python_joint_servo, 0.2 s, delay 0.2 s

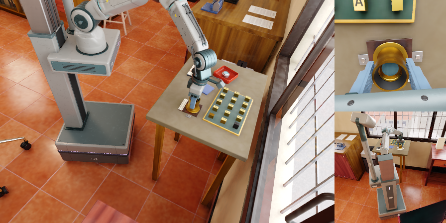R joints 10 56 -37 77 36 58 149, 590 -323 845, 1 0 -100, -39 -92 0, 50. Torso joints 489. Base. Camera 416 -1014 1516, 6 68 -73, 100 2 9
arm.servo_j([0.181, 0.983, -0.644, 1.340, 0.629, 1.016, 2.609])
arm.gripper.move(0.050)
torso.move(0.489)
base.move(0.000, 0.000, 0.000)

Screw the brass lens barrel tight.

arm.servo_j([0.185, 0.985, -0.645, 1.335, 0.636, 1.028, 2.633])
arm.gripper.move(0.076)
base.move(0.000, 0.000, -0.001)
